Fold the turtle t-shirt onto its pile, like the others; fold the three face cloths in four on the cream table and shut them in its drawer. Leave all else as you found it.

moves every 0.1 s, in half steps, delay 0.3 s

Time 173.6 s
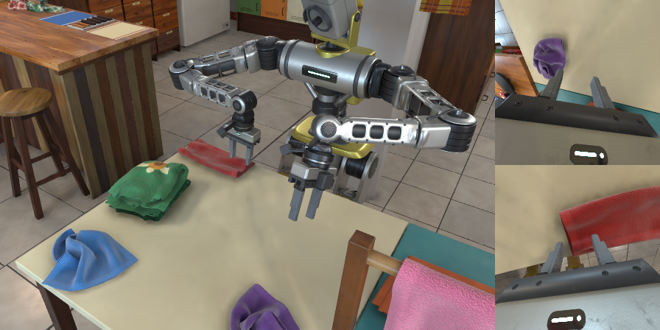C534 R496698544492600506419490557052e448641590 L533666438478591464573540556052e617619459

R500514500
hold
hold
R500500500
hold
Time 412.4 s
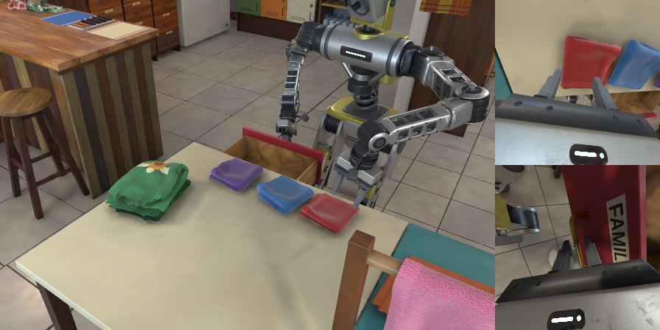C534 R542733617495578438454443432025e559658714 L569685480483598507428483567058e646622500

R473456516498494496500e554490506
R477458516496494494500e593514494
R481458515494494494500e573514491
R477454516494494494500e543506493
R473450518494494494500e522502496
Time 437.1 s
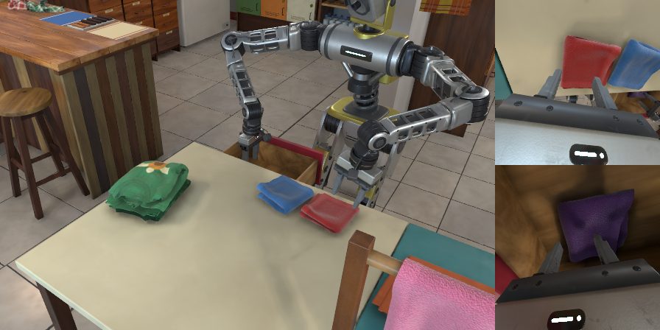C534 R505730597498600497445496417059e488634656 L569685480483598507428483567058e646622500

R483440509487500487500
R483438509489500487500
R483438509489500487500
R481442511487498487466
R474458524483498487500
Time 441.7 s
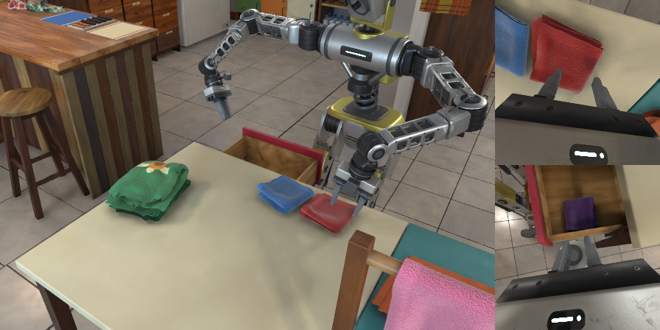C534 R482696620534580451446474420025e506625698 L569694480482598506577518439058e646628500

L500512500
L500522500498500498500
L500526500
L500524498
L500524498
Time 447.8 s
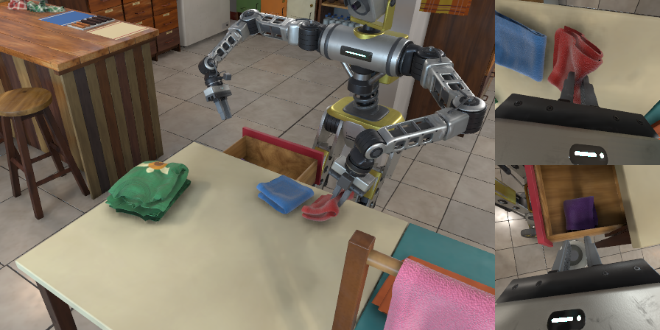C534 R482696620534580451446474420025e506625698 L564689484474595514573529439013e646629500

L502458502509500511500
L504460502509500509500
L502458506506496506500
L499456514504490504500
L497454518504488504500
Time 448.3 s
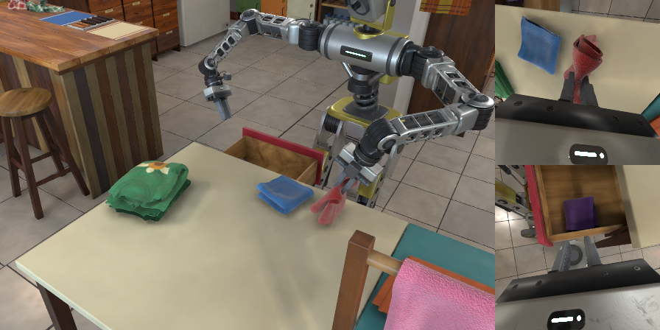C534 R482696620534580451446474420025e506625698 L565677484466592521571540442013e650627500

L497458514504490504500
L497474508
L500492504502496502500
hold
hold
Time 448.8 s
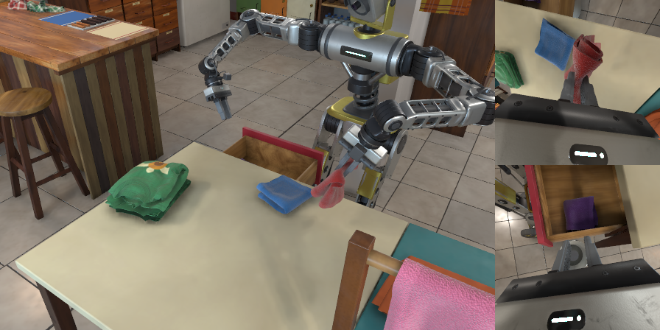C534 R482696620534580451446474420025e506625698 L565666487462590520574543448013e653623501

hold
hold
hold
hold
hold
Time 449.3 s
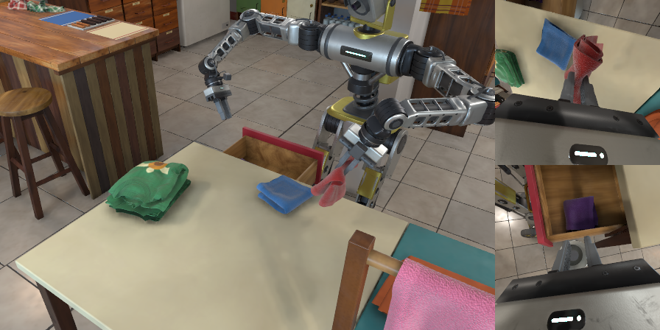C534 R482696620534580451446474420025e506625698 L565666488461590520574544449013e654624501

hold
L488500529502486500500
L476500558504474500500e508492503
L473500568504470502500e504490500
L473500566504468502500e498492500
L473502566504468500500e490490499
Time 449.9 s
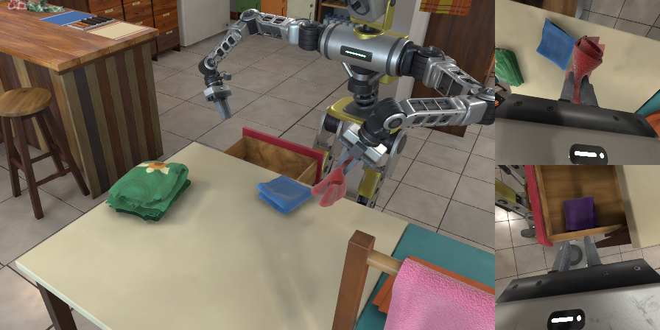C534 R482696619534580451446474420025e506625698 L563667492460590518577544454013e655623501

L473500568504468500500
L475500566504468502500
L475500566504468502500
L475502566504468500500
L473500566504468500500
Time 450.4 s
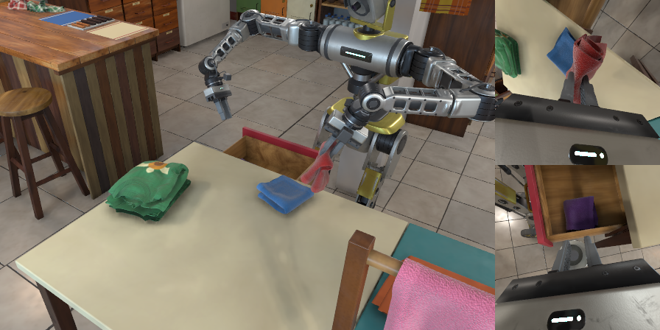C534 R482696620534580451446474420025e506625698 L556667511455589508586546479012e652620501

L473500566504468500500
L475502564504468500500
L476506554502468500500
L479512543502470500500
L479514537502470500500
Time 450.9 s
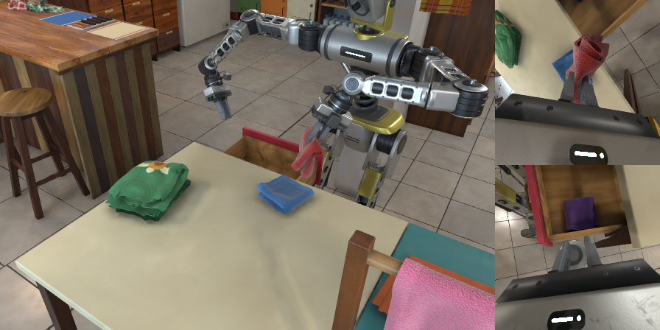C534 R482696620534580451446474420025e506625698 L549667529453588497588547506012e638618501

L479516537500470500500
L479516537500470500500
L479516537500470500500
L479514537500470500500
L479514537500472502500
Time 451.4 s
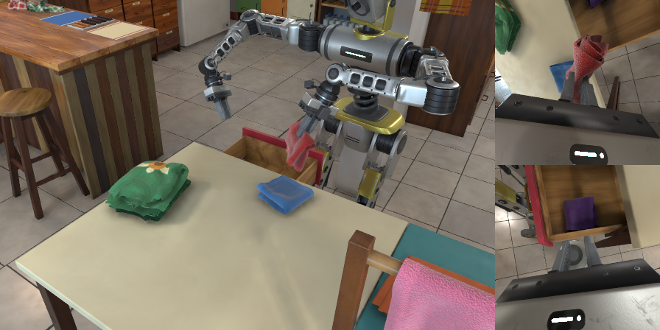C534 R482696620534580451446474420025e506625698 L543670541456588484583547530012e620618505

L481514539502472502500
L481516539502470500500
L479516537500470500500
L479516537500472500500
L481514539500472500500
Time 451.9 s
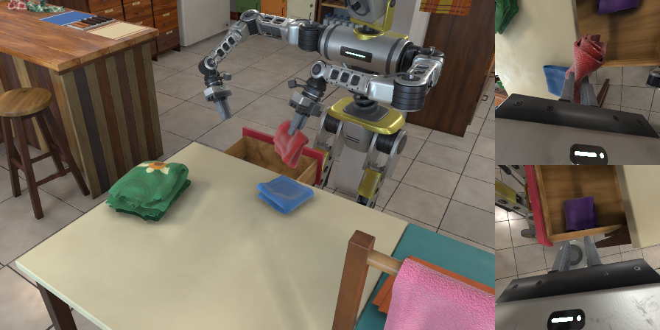C534 R482696620534580451446474420025e506625698 L537675552461588473572547551012e603620513

L481514539500472500500
L481516539500472500500
L484518535502472502500
L488528521502482502500
L495542508
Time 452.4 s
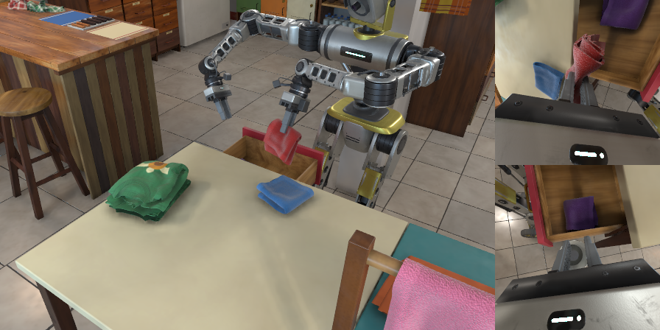C534 R482696620534580451446474420025e506625698 L532679562471588464556547568012e589623526

L500548500
L500548500
L500546500
L500546500
L500546500
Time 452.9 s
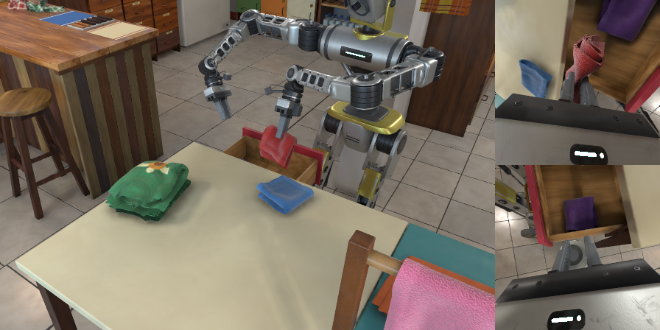C534 R482696620534580451446474420025e506625698 L530689566474588461549547574012e586629530

L502544500
L500526500
L500508500
L500500500
hold
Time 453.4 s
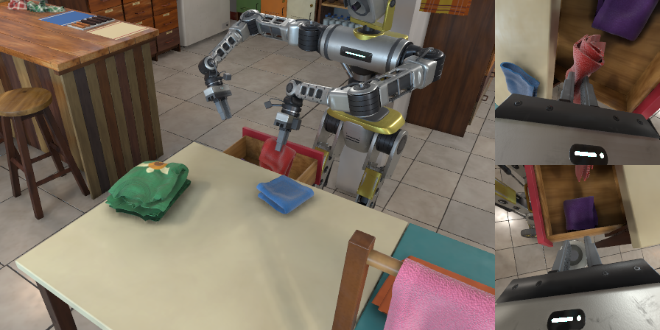C534 R482696620534580451446474420025e506625698 L530702566474588461549547574012e586635531

hold
hold
hold
hold
hold
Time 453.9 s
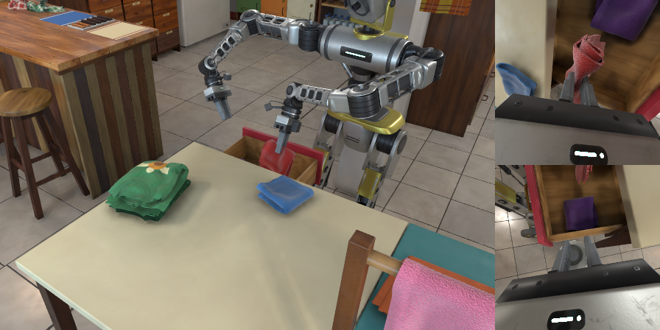C534 R482696620534580451446474420025e506625698 L530702566474588461549547573012e586635531

hold
hold
hold
L495512490498498502500
L487522479496498504500
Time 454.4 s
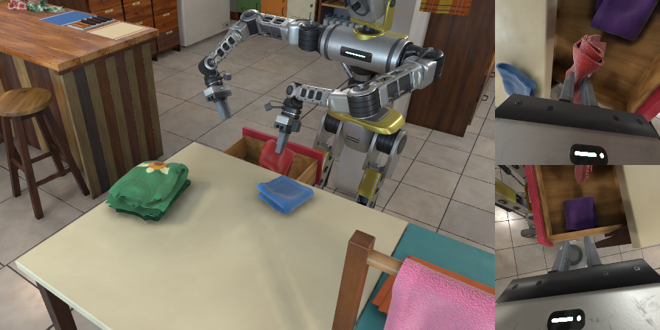C534 R482696620534580451446474420025e506625698 L530702566474588461549547573012e586635531

L486526475494498504500
L488526477494498504500
L488524477496500504500
L486524477496500504500
L486524475496498504500
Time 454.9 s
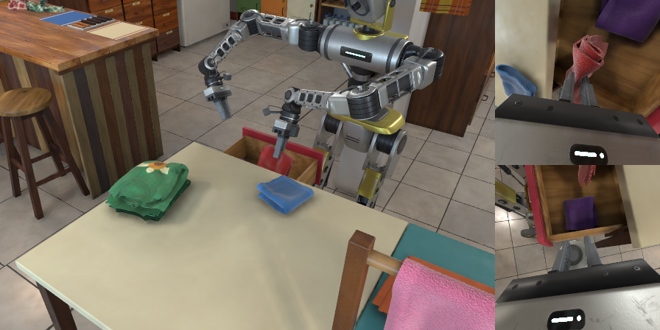C534 R482696620534580451446474420025e506625698 L527706562473586458548550572012e586637532

L485520479496498504500
L486520477496500504500
L485520479496500504500
L486520477496500504500
L487520481496500504500
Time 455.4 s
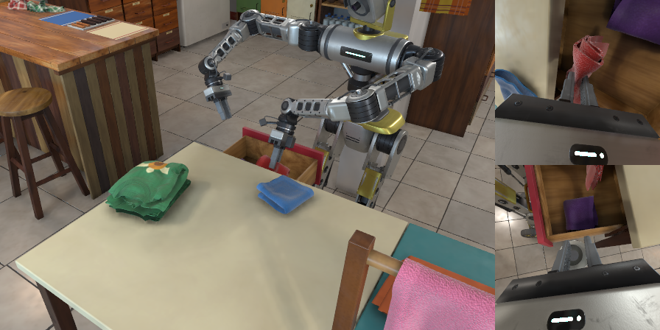C534 R482696620534580451446474420025e506625698 L523713556471584455547554570012e586640533

L498516494
L507512511
L511512517498500502500
L511514519
L511510519
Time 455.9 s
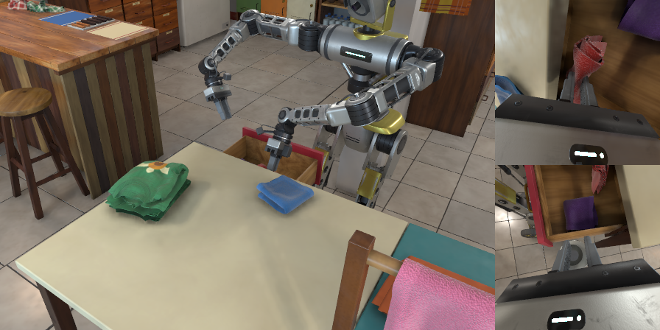C534 R482696620534580451446474420025e506625698 L521718552469582453546557568012e586643534

L511504519502498500500
L511502517502498498500
L511504517502500498500
L511504519
L513504519502500500500
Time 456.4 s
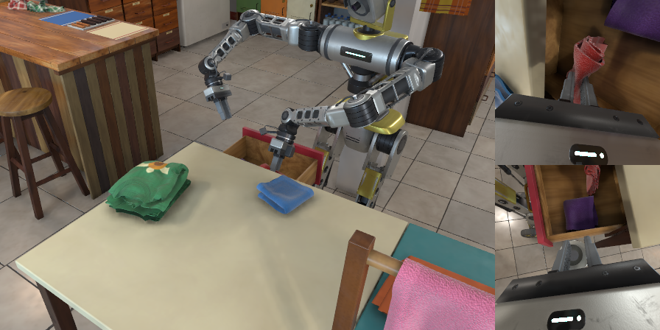C534 R482696620534580451446474420025e506625698 L524721557469583453546556569012e586645535

L513504519502498498500
L511504517502498498500
L511508519506500496500
L513512519510500495500
L513514517510498495500
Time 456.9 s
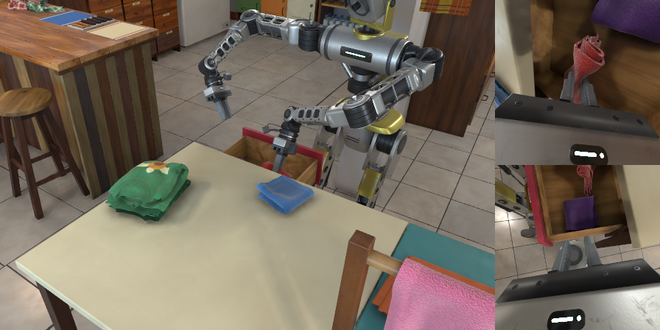C534 R482696620534580451446474420025e506625698 L527722562471584455547554570012e585646536

L513514517511500493500
L513516519511500493500
L513516519513498493500
L509516515515500491500
L507518511517500489500
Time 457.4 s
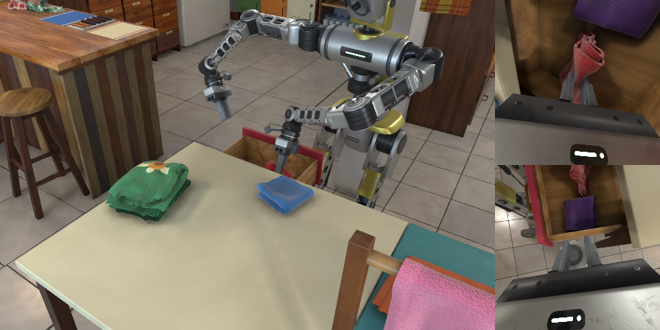C534 R482696620534580451446474420025e506625698 L531725567475589462550545574012e586649536

L505518510517500489500
L505518510517500491500
L507518511517500491500
L507518509515500489500
L504518506515500489500
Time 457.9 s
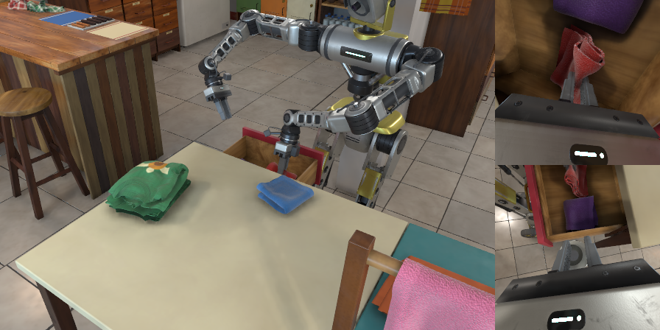C534 R482696620534580451446474420025e506625698 L533730571483595475553530579012e588652535

L502518502517500489500
L502516502517500489500
L502516502517500489500
L502516502515500489500
L500514502515500491500
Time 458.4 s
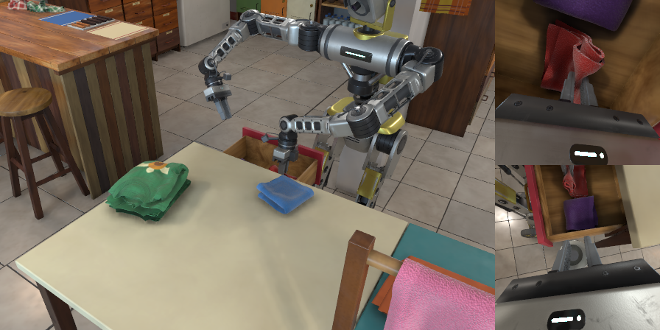C534 R482696620534580451446474420025e506625698 L534735572493599489555513582012e590655536

L500508502510500495500
hold
hold
hold
L504500504506502494500
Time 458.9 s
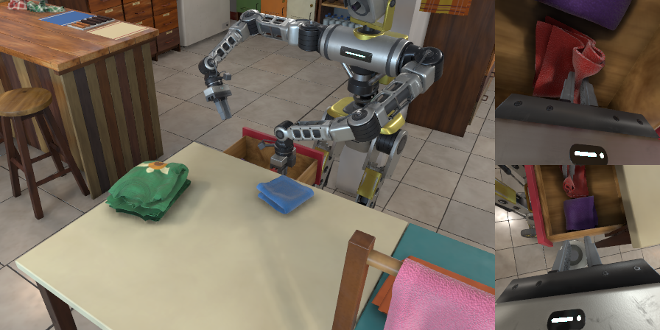C534 R482696620534580451446474420025e506625698 L535738573500600500555500583012e591657536

L507498511511506491500
L509498515513506491500
L511498517515504491500
L511498515515504491500
L509498513513506491500
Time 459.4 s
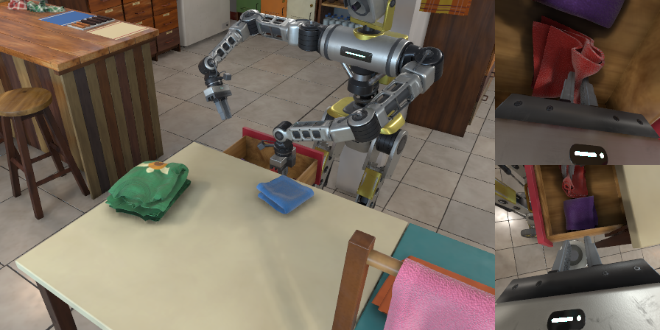C534 R482696620534580451446474420025e506625698 L536738575505600506558493581012e591658537

L505498508508504495500
hold
hold
L502500504500500500510
L506500506500500500519
